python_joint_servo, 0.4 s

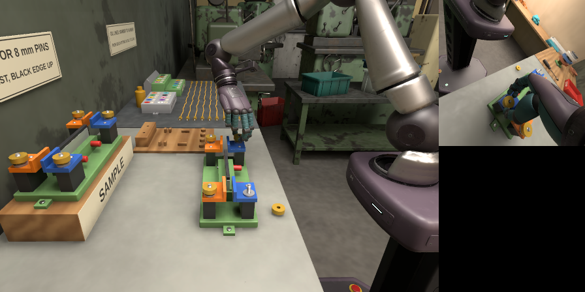R joints 46 36 20 85 11 91 -145, 426 -175 100, 1 0 -100, -42 91 0, 32, tips 15 23 124, 24 70 125, 6 70 125, -10 40 66, -22 39 60. Torso joints 625. Base. Camera 502 531 408, -3 -90 -44, -100 2 1
arm.servo_j([0.807, 0.624, 0.345, 1.480, 0.190, 1.581, -2.523])
arm.gripper.move(0.032)
arm.move_thumb(0.015, 0.023, 0.124)
arm.move_index(0.024, 0.070, 0.125)
arm.move_middle(0.006, 0.070, 0.125)
arm.move_ring(-0.010, 0.040, 0.066)
arm.move_little(-0.022, 0.039, 0.060)
torso.move(0.625)
base.move(0.000, 0.000, 0.000)

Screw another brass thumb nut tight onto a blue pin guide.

arm.servo_j([0.764, 0.665, 0.378, 1.429, 0.059, 1.667, -2.667])
arm.move_thumb(0.015, 0.024, 0.124)
arm.move_index(0.024, 0.070, 0.126)
arm.move_little(-0.022, 0.040, 0.059)
